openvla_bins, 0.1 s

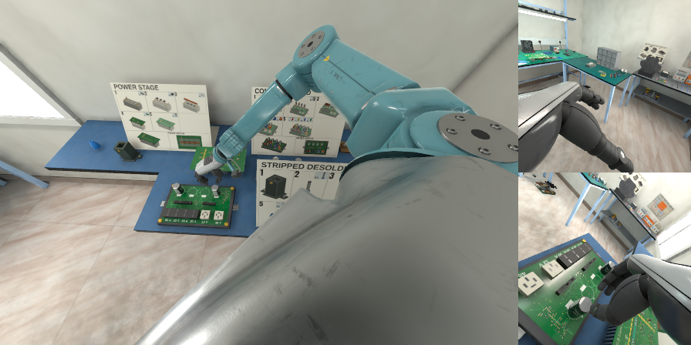R -177 33 648, -2 56 83, -100 3 -5, 27, tips 15 28 123, 21 68 125, 4 70 125. L -478 146 218, -60 -3 80, 62 -65 44, 96, tips 15 12 123, 21 -106 124, 4 -106 125. Base. Head -44 56. Camera 1448, 0 -56 -83

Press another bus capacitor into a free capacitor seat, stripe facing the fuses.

123 117 129 126 116 134 100 128 128 128 128 128 128 128 128 128 128 128 128 128 128 128 255 128 128 128 128 128 128 128 128 128 128 128 128 128 128
